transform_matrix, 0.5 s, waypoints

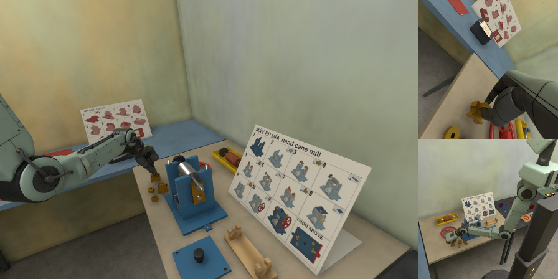R 470 380 68, 33 -11 -94, 34 94 0, 0, tips 20 42 148, 22 70 150, 8 53 84, -13 49 74. Base. Camera 261 -510 553, 47 79 -38, 83 -54 -10
matrix: -0.882 0.342 0.326 0.470 0.322 0.940 -0.115 0.380 -0.346 0.004 -0.938 0.068; gripper: 0.000; thumb: 0.020 0.042 0.148; index: 0.022 0.070 0.150; middle: 0.008 0.053 0.084; ring: -0.013 0.049 0.074
base: 0.000 0.000 0.000

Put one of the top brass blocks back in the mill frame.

matrix: -0.884 0.342 0.319 0.474 0.321 0.940 -0.116 0.362 -0.339 0.000 -0.941 0.181; thumb: 0.021 0.055 0.144; index: 0.023 0.058 0.145; middle: 0.008 0.053 0.077; ring: -0.013 0.050 0.068
